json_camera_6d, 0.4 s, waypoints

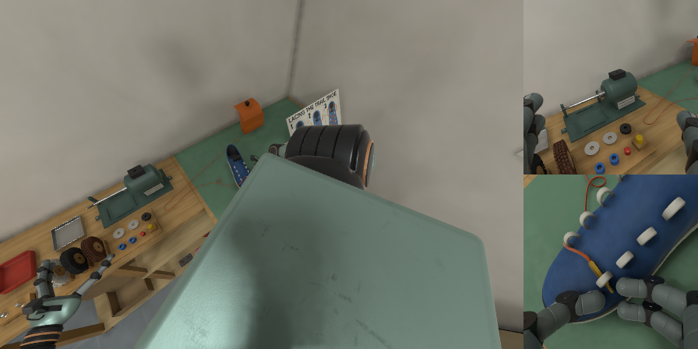R -50 11 940, -54 48 69, 16 -75 65, 10, tips 0 -14 129, 12 13 130, -12 13 130. L -538 260 515, -20 -71 68, 97 -2 26, 126, tips 0 75 145, 12 -74 147, -12 -74 147. Base. Head -62 57. Camera 1649, 0 -54 -84
{"right": {"position": [-0.050, 0.011, 0.940], "rotation": [-0.829, -0.455, -0.326, 0.156, -0.747, 0.646], "gripper": 0.010, "thumb": [0.000, -0.014, 0.129], "index": [0.012, 0.013, 0.130], "middle": [-0.012, 0.013, 0.130]}, "left": {"position": [-0.538, 0.260, 0.515], "rotation": [0.167, -0.709, -0.685, 0.966, -0.020, 0.257], "gripper": 0.126, "thumb": [0.000, 0.075, 0.145], "index": [0.012, -0.074, 0.147], "middle": [-0.012, -0.074, 0.147]}, "base": [0.000, 0.000, 0.000], "head": [-1.089, 0.998]}

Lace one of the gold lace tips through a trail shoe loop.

{"right": {"position": [-0.050, 0.011, 0.940], "rotation": [-0.829, -0.455, -0.326, 0.156, -0.747, 0.646], "gripper": 0.000, "thumb": [0.000, -0.010, 0.129], "index": [0.012, 0.008, 0.130], "middle": [-0.012, 0.008, 0.130]}, "left": {"position": [-0.538, 0.260, 0.515], "rotation": [0.168, -0.708, -0.686, 0.966, -0.020, 0.257], "gripper": 0.126, "thumb": [0.000, 0.075, 0.145], "index": [0.012, -0.074, 0.147], "middle": [-0.012, -0.074, 0.147]}, "base": [0.000, 0.000, 0.000], "head": [-1.087, 0.999]}
